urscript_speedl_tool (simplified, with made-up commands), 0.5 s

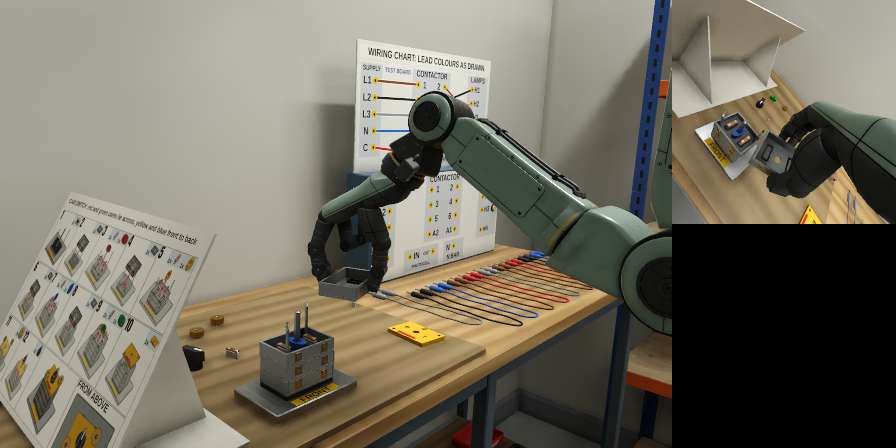R 25 231 787, 1 100 0, -89 0 46, 55, tips 19 18 149, 31 92 150, 8 92 150, -14 52 68. Base. Camera 399, 0 19 98, 100 -2 0

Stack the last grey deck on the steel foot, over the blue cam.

speedl(in_tool([0.151, 0.063, -0.002, 0.00, 0.00, 0.56]), a=5)
rq_move(165)
set_thumb([0.000, 0.007, -0.001])
set_index([-0.001, -0.002, 0.000])
set_middle([0.001, -0.001, -0.001])
set_ring([0.000, 0.000, 0.000])
set_base([0.000, 0.000, 0.000])
